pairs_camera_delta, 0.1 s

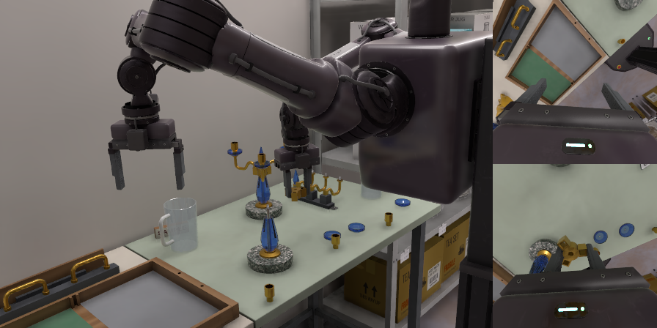R 138 73 1358, 6 95 31, 94 -15 29, 43. L -186 36 976, 6 95 30, 99 -1 -16, 110. Base. Camera 638, -6 -95 -30

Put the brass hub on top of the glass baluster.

R: position x=-32 y=-12 z=-45 rotation rx=-0.3 ry=-4.6 rz=-1.3 grip=-6
